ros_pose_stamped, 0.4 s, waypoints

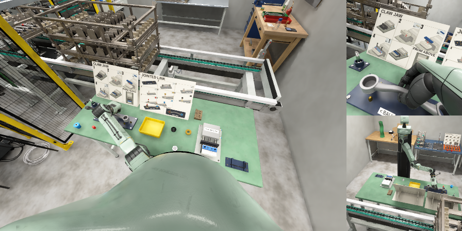R 572 548 930, 4 36 -93, 99 -14 -2, 12, tips 19 37 148, 31 67 150, 8 68 150, -13 52 68. Base. Camera 101 11 1674, 57 8 -82, 14 -99 0
pose: {position: {x: 0.5718, y: 0.5476, z: 0.9297}, orientation: {x: -0.744, y: -0.642, z: -0.134, w: 0.127}}
gripper: {position: 0.0116}
thumb: {thumb_x: 0.0190, thumb_y: 0.0368, thumb_z: 0.1485}
index: {index_x: 0.0310, index_y: 0.0669, index_z: 0.1498}
middle: {middle_x: 0.0077, middle_y: 0.0683, middle_z: 0.1496}
ring: {ring_x: -0.0135, ring_y: 0.0517, ring_z: 0.0676}
base: {forward: 0.0000, left: 0.0000, turn_left: 0.000}

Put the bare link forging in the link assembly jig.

pose: {position: {x: 0.5752, y: 0.5490, z: 0.9127}, orientation: {x: -0.751, y: -0.634, z: -0.128, w: 0.131}}
gripper: {position: 0.0000}
thumb: {thumb_x: 0.0239, thumb_y: 0.0538, thumb_z: 0.1435}
index: {index_x: 0.0291, index_y: 0.0579, index_z: 0.1464}
middle: {middle_x: 0.0072, middle_y: 0.0616, middle_z: 0.1467}
ring: {ring_x: -0.0135, ring_y: 0.0518, ring_z: 0.0676}
